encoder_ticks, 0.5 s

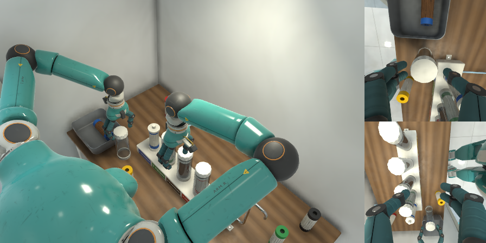R joints 117 53 -87 118 -69 78 98, 350 -60 302, 0 1 -100, -98 20 0, 61, tips 0 -40 146, 12 38 147, -12 38 147. L joints 90 76 -90 118 -89 71 49, 400 256 164, 0 0 -100, 98 -20 0, 73, tips 0 45 145, 12 -45 147, -12 -44 147. Torso joints 478. Base. Camera -143 -412 1128, 56 38 -73, 60 -80 4
3383,2649,1063,3393,1260,2934,3164,61,0,-40,146,12,38,147,-12,38,147,3077,2913,1027,3391,1034,2857,2607,73,0,45,145,12,-45,147,-12,-44,147,478,0,0,2048

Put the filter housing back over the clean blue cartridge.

3382,2648,1062,3393,1260,2934,3164,62,0,-40,146,12,39,147,-12,39,147,3067,2907,1023,3388,1022,2848,2610,63,0,36,145,12,-37,147,-12,-36,147,478,0,0,2048
